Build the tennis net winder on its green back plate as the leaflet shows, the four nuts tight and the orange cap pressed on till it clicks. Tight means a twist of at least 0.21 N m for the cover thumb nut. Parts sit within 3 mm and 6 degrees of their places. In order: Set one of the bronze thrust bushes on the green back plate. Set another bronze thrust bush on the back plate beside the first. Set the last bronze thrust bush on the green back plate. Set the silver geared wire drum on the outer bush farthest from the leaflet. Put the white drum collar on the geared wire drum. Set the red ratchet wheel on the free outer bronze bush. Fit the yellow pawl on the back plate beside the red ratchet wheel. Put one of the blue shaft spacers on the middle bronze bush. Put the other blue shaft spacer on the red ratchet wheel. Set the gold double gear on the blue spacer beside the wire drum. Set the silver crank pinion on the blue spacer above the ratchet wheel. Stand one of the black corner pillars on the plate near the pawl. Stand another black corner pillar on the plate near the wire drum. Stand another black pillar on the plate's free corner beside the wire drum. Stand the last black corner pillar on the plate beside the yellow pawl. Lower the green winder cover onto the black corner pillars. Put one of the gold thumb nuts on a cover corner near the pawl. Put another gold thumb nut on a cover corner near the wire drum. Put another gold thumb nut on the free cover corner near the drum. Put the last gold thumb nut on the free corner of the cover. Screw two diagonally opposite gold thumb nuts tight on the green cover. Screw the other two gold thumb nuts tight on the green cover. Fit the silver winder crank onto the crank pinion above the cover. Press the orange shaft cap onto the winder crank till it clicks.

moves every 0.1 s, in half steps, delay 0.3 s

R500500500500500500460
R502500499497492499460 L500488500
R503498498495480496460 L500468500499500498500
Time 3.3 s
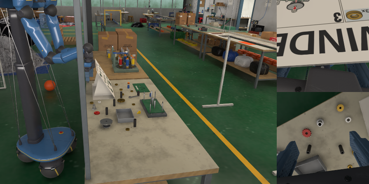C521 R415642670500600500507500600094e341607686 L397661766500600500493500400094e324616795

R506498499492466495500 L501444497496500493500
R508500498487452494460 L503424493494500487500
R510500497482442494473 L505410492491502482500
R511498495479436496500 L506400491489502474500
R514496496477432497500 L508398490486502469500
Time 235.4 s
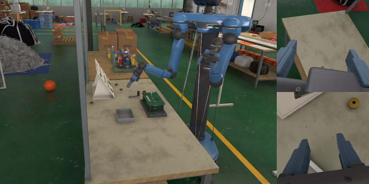C521 R485683746449585511522500598050e586657767 L613595602453554430412475539094e655638666

R448522569502518503500
R457516557502514503500
R471512541501510502500
R482506525501506502500
hold
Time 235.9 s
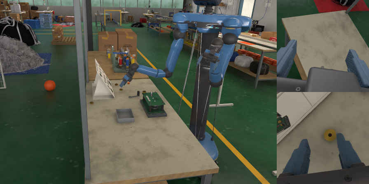C521 R470689767450584522540500592050e577655768 L612595602454554430412475539094e655638666

hold
R502500499
hold
R500508500500500500494
R500518500
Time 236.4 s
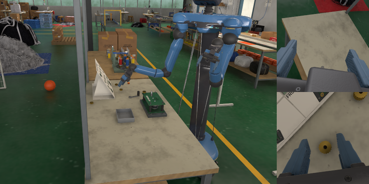C521 R466691771451584524543500590050e573654768 L613595602454554430412475539094e655638666

R500530500
R500538500498502501500
R500536500
R500526500
R500514500
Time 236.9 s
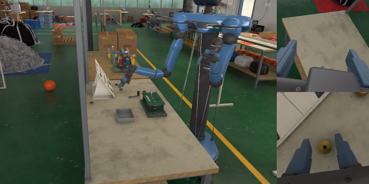C521 R466696771451584524543500590044e574654769 L613595602454554430412475539094e655638666

R500506500
hold
hold
R500498500500500500460
R500498500500500500460
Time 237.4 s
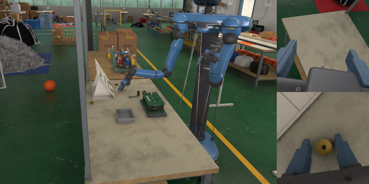C521 R466701771451584524544500590044e574655769 L613595602454554430412475539094e655638666

R500500500500500500460
hold
R501500502500500500460
hold
hold
R500498500
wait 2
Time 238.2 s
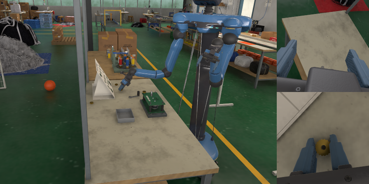C521 R466701771451584524544500590027e574655769 L613595602454554430412475539094e655638666

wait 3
R502480496
R505462490500498500500
R519458465500494500500
R534460437499492498500
R544466419501492497500
R548472410501490497500
R549478407499488498500
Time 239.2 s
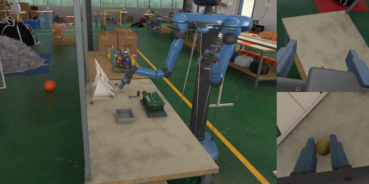C521 R468695767450584523542501591027e576655768 L612595602454554430412475539094e655638666

R550480406499488498500
R550480406499488498500
R549480404499488498500
R549480404499488498500
R549480404499488498500
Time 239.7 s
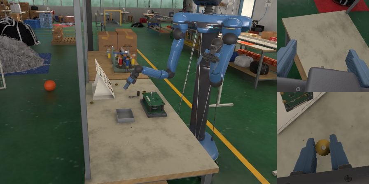C521 R481687743449584518533500594027e582656765 L613595602454554430411475539094e655638666

R549480404500488500500
R549480404498488501500
R549480404497488499500
R549480404499488498500
R550480406499488498500
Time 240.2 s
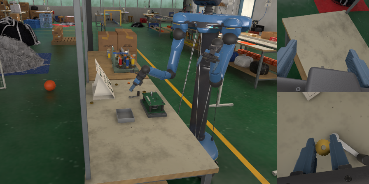C521 R494681717448584512522500598027e583655760 L613595602454554430411475539094e655638666

R549480404500488500500
R549480404500488500500
R550480406500488500500
R550478406498488501500
R550478406498488501500
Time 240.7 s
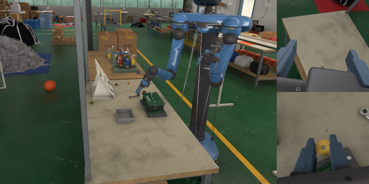C521 R508676690447584506511500599027e581653749 L613595602454554430411475539094e655638666

R550480406500488500500
R550482406500490500500
R546488414498490501500
R540496427498490501500
R528508450500492500500
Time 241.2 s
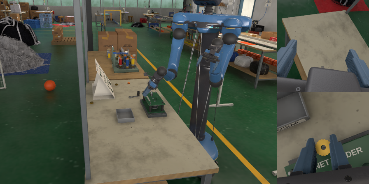C521 R522670663446584500500500600027e581647734 L613595602454554430411475539094e655638666

R516514472
R506512487
hold
hold
hold
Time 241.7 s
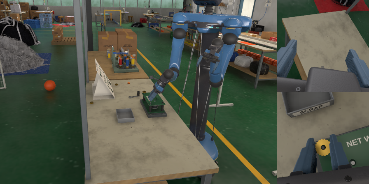C521 R531671646445584496493500600027e583642723 L613595602454554430412475539094e655638666

hold
R499504503498500501500
R499508503
R499510503
R501510502
R500512500
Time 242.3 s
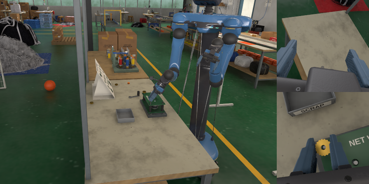C521 R531672645445584496493500600027e583642723 L613595602454554430412475539094e655638666

R500510500
R501510502
R501508502
R500506500
hold
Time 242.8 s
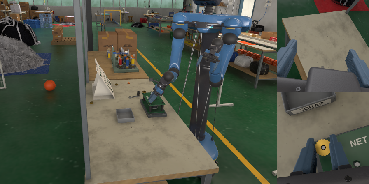C521 R531675646445583495493501600027e584643724 L613595602454554430412475539094e655638666

hold
R501500502500500500515
R501500502500500500507
hold
hold
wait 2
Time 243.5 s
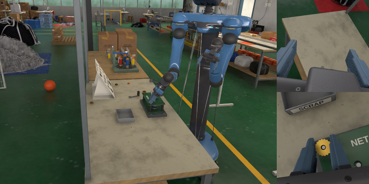C521 R531676646445583495493501600027e584643724 L613595602454554430412475539094e655638666

R500488500
R498468501
R492452514500502500500
R482446539499508498500
R468458566500514496516
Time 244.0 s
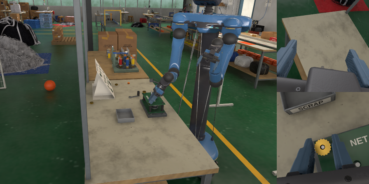C521 R531676646445583495493501600034e584643724 L613595602454554430412475539094e655638666

R457482587499518494500
R451502596499520494500
R450512598500520496500
R452516597500520496500
R452518597500522496500
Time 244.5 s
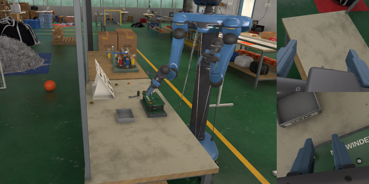C521 R524665659447585499502502600034e581645729 L613595602453554430412475539094e655638666

R452518597501522497500
R452518597501520497500
R452518597501520497500
R452518597501522497500
R452518597502522499500
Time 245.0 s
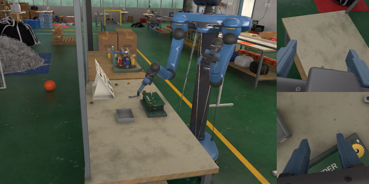C521 R511669686452587508522503598050e578651743 L613595602453554430412475539094e655638666

R452516597502520499500
R453516596502520499500
R452516597502522499500
R452518597502522499500
R452518597503520501500
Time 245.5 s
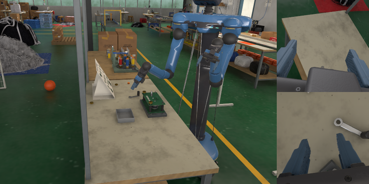C521 R498674714457589517540502591050e577653754 L613595602453554430412475539094e655638666

R453516596503520501500
R453516596503522501500
R452516597504522502500
R452516597504520502500
R451516596504520502500
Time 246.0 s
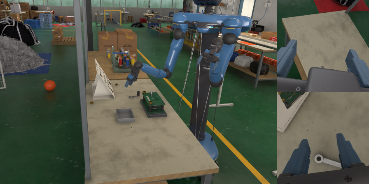C521 R485679741462589527558500581050e574654760 L613595602453554430412475539094e655638666

R451516596504520502500
R452516597504520502500
R451516596503520505500
R451514596503520505500
R451514596505520504500
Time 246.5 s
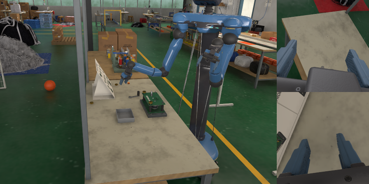C521 R471684768468587536573499568050e566652765 L613595602453554430412475539094e655638666

R454514589505520504500
R459512579505516504500
R466510563503512505500
R474506549502510503500
R484502531501506502500
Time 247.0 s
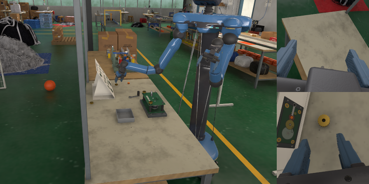C521 R459689795473585545585499552050e554647771 L613595602453554430412475539094e655638666

R493500511501502502500
hold
hold
hold
R500512500500500500494
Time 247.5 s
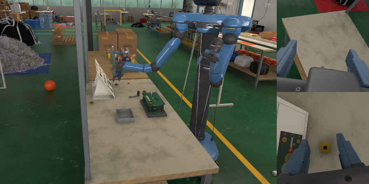C521 R453691807475584548589500545050e547643774 L613595602454554430412475539094e655638666

R500524500
R500532500500502500500
R502536499
R502532499
R500522500
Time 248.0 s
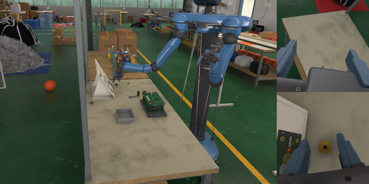C521 R453694807475584549589500545050e547643774 L613595602454554430412475539094e655638666

hold
hold
R500500500500500500460
R502500499502500499460
R500498500500500500460
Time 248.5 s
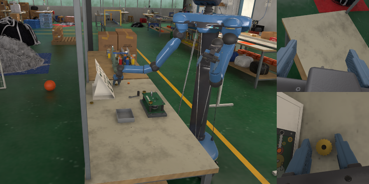C521 R453701807475584549589500545044e547642774 L613595602454554430412475539094e655638666

R500498500500500500500
R501500502500500500469
hold
hold
hold
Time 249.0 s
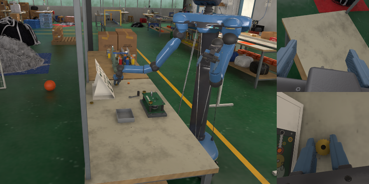C521 R453701807476584549590500545027e546642774 L613595602454554430412475539094e655638666

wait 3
R501482497
R503462489500498500500
R509454464499494498500
R517456436498490497500
R521460415498486497500
R523466404498484497500
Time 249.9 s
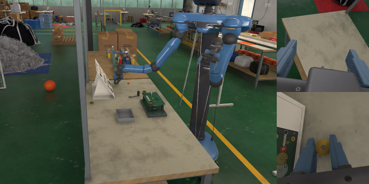C521 R453697806475584549589500545026e547643774 L612595602454554430412475539094e655638666

R523470399498484497500
R525474398495484496500
R525474398496484498500
R523474399498482497500
R525474398498482497500
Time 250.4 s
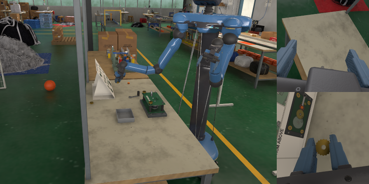C521 R458686783471585544582499557026e554647767 L613595602454554430411475539094e655638666

R525474398496484498500
R525474398496484498500
R523474399496482498500
R526474400497482499500
R530476400499482498500
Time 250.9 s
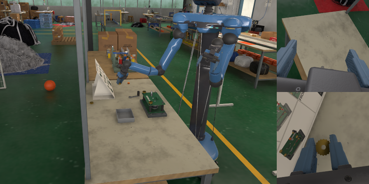C521 R465679754467587536572498569026e558648758 L613595602454554430411475539094e655638666

R536476401499482498500
R541478405497482499500
R547480408497482499500
R553482409497480499500
R559484412498480501500
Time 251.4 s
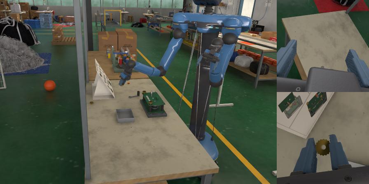C521 R473673726463588529559499581026e559646749 L613595602454554430411475539094e655638666

R565488418498480501500
R570490422500480500500
R575492426500480500500
R579496431498482501500
R583498436499482503500
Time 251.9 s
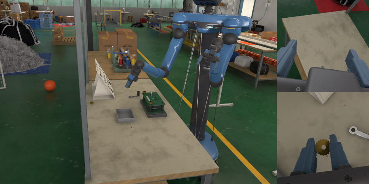C521 R488668701457588520543500590026e566646742 L613595602454554430411475539094e655638666

R585498439499480503500
R587498440499480503500
R588500441501482502500
R587500442501482502500
R587500440499482503500
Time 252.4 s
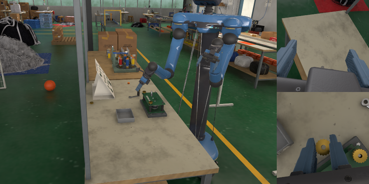C521 R510667682453587511525501597026e576648738 L613595602454554430411475539094e655638666

R587500440499482503500
R587500442502480503500
R585502444502480503500
R578508448500484504500
R566514455500486504500
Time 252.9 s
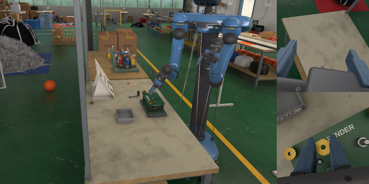C521 R534667665449586503508501600026e585648733 L613595602454554430411475539094e655638666

R547518469499490503500
R526520482500494500500
R510514494
hold
hold
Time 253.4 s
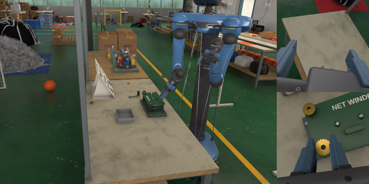C521 R554670652445583497494500600026e593647729 L613595602454554430411475539094e655638666

R500498500
hold
R497500499
R497504499498500501500
R497508499
R498510501
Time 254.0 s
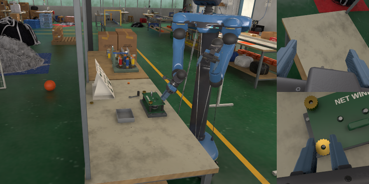C521 R555672651445584496492500600026e593646729 L613595602454554430412475539094e655638666

R500510500
R500510500
R500512500
R500510500
hold
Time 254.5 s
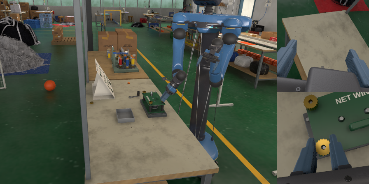C521 R554674650445583496492500600026e593647730 L613595602454554430412475539094e655638666

hold
hold
R500500500500500500514
R500500500500500500508
hold
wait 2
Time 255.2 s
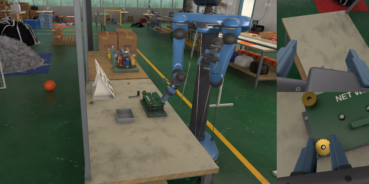C521 R554676650445584496492500600026e593647730 L613595602454554430412475539094e655638666

hold
R500496500
R498480501
R492462507
R469458521498502504500
R441464538494504506516
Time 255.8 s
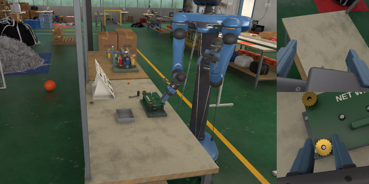C521 R554676650445584496492500600034e593647730 L613595602454554430412475539094e655638666

R423476554494506509500
R413486560494506509500
R408494561494504509500
R409496562494504509500
R412498563493504511500
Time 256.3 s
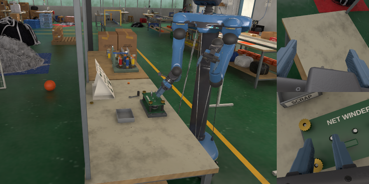C521 R543667658442581494495503600041e590649735 L613595602453554430412475539094e655638666

R413500565493506511500
R418500569492506510500
R422500571492504510500
R425502576492504510500
R428504581492504510500
